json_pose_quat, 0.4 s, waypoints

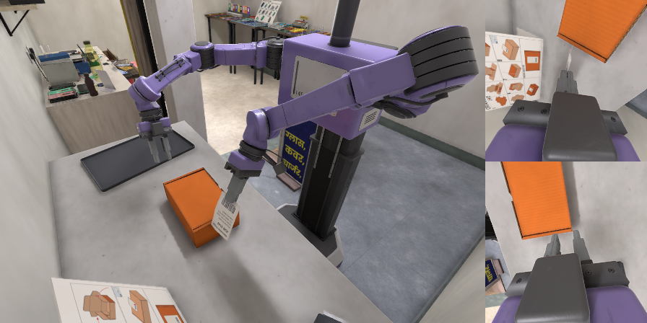R 614 -192 978, 10 42 -90, 99 -6 9, 28. L 540 95 985, 52 5 -85, -85 -9 -52, 0. Base. Camera 788 465 1465, -48 -62 -63, -79 61 0
{"right": {"position": [0.614, -0.192, 0.978], "rotation": [0.117, -0.703, -0.676, -0.187], "gripper": 0.028}, "left": {"position": [0.540, 0.095, 0.985], "rotation": [0.201, -0.716, 0.643, -0.182], "gripper": 0.000}, "base": [0.000, 0.000, 0.000]}

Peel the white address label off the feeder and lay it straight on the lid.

{"right": {"position": [0.614, -0.191, 0.978]}, "left": {"position": [0.563, -0.015, 0.991], "rotation": [0.233, -0.666, 0.668, -0.238]}}
